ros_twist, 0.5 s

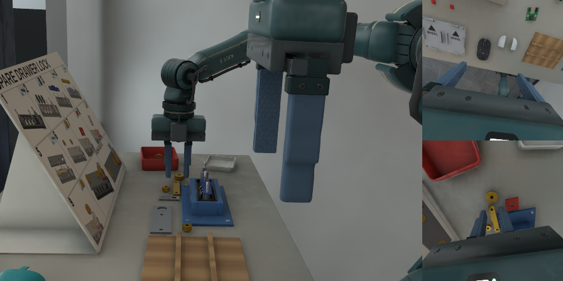R 510 -301 29, -1 1 -100, -100 -1 1, 27. L 438 342 253, 0 0 -100, 0 -100 0, 110. Base. Camera 521 709 360, -8 -97 -25, -100 7 5

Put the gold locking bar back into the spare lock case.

right_twist: {linear: {x: 0.001, y: 0.000, z: -0.020}, angular: {x: 0.00, y: 0.00, z: 0.00}}
right_gripper: {position: 0.027}
left_twist: {linear: {x: 0.000, y: 0.000, z: 0.000}, angular: {x: 0.00, y: 0.00, z: 0.00}}
left_gripper: {position: 0.110}
cmd_vel: {linear: {x: 0.000, y: 0.000}, angular: {z: 0.000}}
